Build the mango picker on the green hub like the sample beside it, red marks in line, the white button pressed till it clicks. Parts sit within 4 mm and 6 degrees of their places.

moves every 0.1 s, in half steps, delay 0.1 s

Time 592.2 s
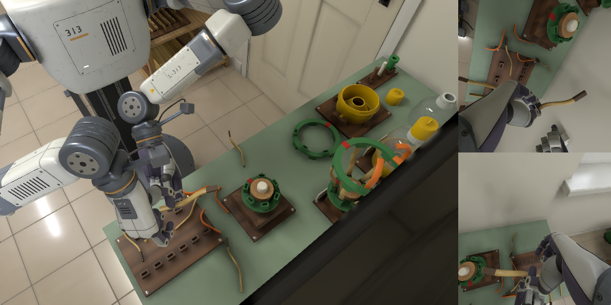C557 R471647307538582543504545411014t517527606i518567608m507543574r490540566l479539559e377634307 L471654317522493403483401503000t515459623i523446625m506447625r490457556l478458551e514594399

R484508484540500499500 L526470501469492524500
R484510484541498497500 L526474503468492526500
R484510486541498497500 L526476501470490528500
R484512486538500499500 L526482501472490529500
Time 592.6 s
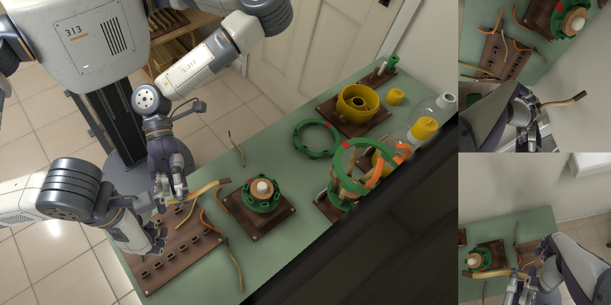C557 R468648305538568562505566425014t517527606i518567608m507543574r490540566l479539559e376637308 L476648317528479406498402521000t515459623i523446625m506447625r490457556l478458551e520598404

R483510488538500499500 L526486499474488529500
R483512488540500499500 L528490500474486529500
R485512488536500499500 L528494500474486529500
R487510488532500500500e494498499 L528498500474486529500
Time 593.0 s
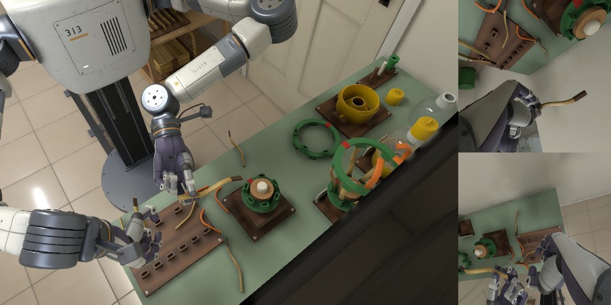C557 R465650303539549578506583445014t517527606i518567608m507543574r490540566l479539559e374640308 L482645317542470414515409539000t515459623i523446625m506447625r490457556l478458551e525606408

R491508493524498499500e494492497 L530500502474484529500
R493504495516500500500 L528500502476484529500
L528500500476484529500
R498500500502500500500 L528500500476482529500
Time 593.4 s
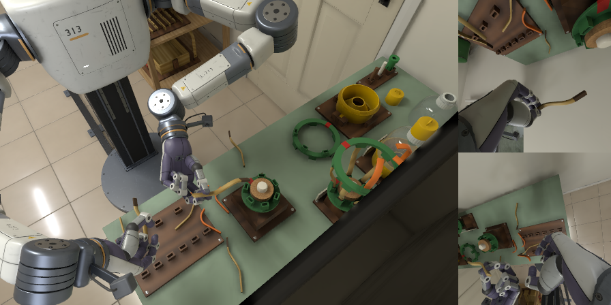C557 R463651302539536585506591459014t517527606i518567608m507543574r490540566l479539559e374640308 L488645318557467425527421555000t515459623i523446625m506447625r490457556l478458551e528615411

R500500500 L530500500474482527500
L530500500474482527500e498532502
L531500498476480527500
L531498498476480527500
